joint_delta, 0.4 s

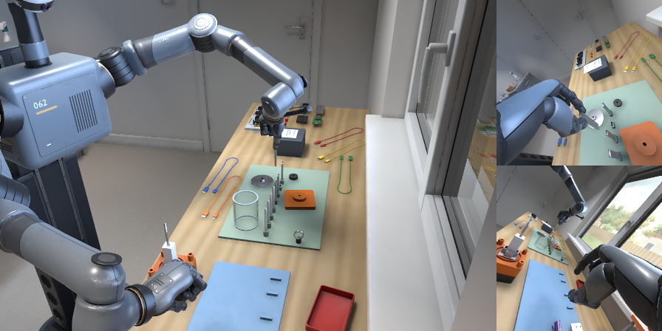R joints 64 35 -29 32 118 -86 -86, 693 -183 178, 4 49 -87, 8 86 50, 18, tips 17 23 123, 26 70 125, 6 44 75, -13 40 67. L joints 100 68 -119 71 -83 102 -33, 529 424 204, -3 6 -100, 70 -71 -6, 0, tips 16 -35 123, 25 -59 125, 6 -45 64, -13 -42 57. Torso joints 677. Base. Camera 1133 -595 797, -50 71 -49, 83 56 -3

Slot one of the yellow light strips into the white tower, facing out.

R499500500501500500500499t500500500i500500500m500500501r500500500 L516419554460609605666499t503488496i499511495m500500500r500501501 B500500500
